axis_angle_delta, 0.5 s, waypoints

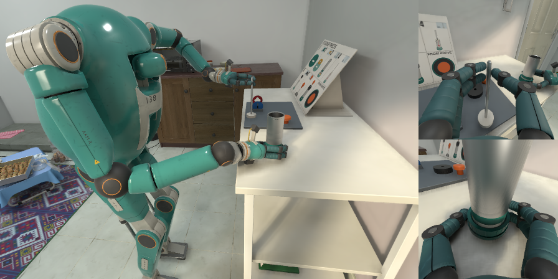R 544 11 796, 68 67 -28, 72 -68 12, 67, tips 0 -43 145, 12 41 146, -12 41 146. L 463 301 952, 87 -48 -6, -48 -88 0, 8, tips 0 14 145, 12 -11 146, -12 -12 147. Base. Camera 459 -687 1205, -18 86 -47, 98 16 -7

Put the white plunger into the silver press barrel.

right position: 0.0 0.0 0.0; rotation: -0.22 0.23 -0.95 0.5; gripper: 6.4; thumb: 0.0 0.2 0.1; index: 0.0 -0.1 0.0; middle: 0.0 -0.2 0.0
left position: 0.0 0.0 0.0; rotation: 0.88 -0.21 -0.43 0.9; gripper: 1.2; thumb: 0.0 0.1 0.0; index: 0.0 -0.3 0.0; middle: 0.0 -0.2 0.0
